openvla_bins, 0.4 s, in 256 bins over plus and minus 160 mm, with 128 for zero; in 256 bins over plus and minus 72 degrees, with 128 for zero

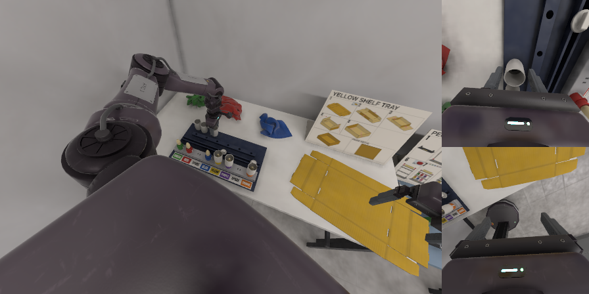R 448 176 363, 0 54 84, 72 58 -38, 110. L -38 -104 880, 0 55 84, -39 77 -50, 56. Base. Head 44 57. Camera 1541, 0 -54 -84

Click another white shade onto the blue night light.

128 128 128 128 128 128 255 128 128 128 128 128 128 4 128 128 128 128 128
